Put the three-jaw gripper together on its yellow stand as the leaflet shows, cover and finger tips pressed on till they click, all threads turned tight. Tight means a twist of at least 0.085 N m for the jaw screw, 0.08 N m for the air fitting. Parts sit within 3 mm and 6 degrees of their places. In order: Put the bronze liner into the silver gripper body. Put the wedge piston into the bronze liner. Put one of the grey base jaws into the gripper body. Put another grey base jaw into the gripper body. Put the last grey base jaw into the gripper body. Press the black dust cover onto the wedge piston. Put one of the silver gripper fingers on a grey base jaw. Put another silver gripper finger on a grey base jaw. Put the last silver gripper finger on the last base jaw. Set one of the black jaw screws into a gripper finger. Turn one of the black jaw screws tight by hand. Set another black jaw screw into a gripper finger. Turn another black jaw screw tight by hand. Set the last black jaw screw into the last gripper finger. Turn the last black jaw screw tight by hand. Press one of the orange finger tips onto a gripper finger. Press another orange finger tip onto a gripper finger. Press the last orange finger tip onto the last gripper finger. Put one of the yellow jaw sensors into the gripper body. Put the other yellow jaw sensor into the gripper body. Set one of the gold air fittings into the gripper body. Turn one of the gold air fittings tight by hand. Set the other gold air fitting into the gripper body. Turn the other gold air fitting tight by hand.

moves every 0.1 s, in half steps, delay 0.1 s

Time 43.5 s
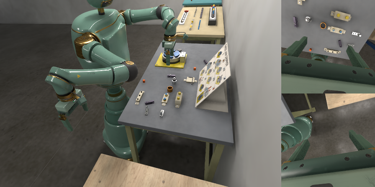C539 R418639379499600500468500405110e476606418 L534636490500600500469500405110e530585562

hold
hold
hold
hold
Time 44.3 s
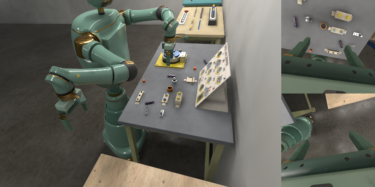C539 R418639380500600500468500405110e476606418 L534643492500600500469500405070e531590564

L502616518500500500460
L499622516500500500460
L499622516500500500470e492586514
L501612514
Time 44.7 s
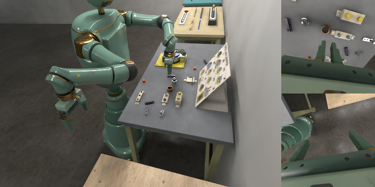C539 R418639380500600500468500405110e476606418 L534667495500600501469501405000e532602566

L501600514497498500500
L500580511
L500558508
L499530504
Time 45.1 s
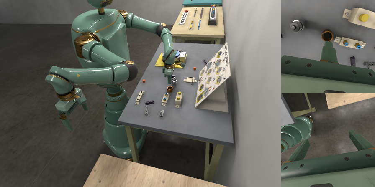C539 R418639380500600500468500405110e476606418 L534688498500600500470500405000e528619568

hold
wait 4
L500498500
hold
hold
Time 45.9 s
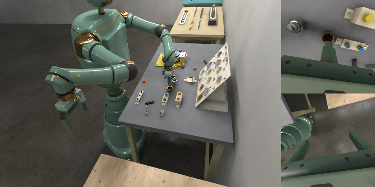C539 R418639380500600500468500405110e476606418 L534689498500600500470500405000e528620569

L504522501
L510542501501500499500
L507540501
L503526500
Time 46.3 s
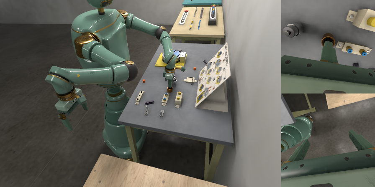C539 R418639380500600500468500405110e476606418 L536695498500600501470501405000e527622568

L499516501
L499508501500500500516
hold
L499502499
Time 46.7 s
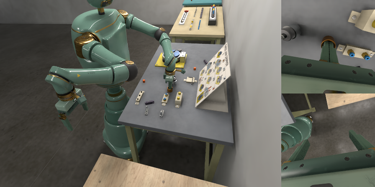C539 R418639380500600500468500405110e476606418 L536698498500600501470501405008e526625567

hold
hold
L499502501
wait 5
L499466501
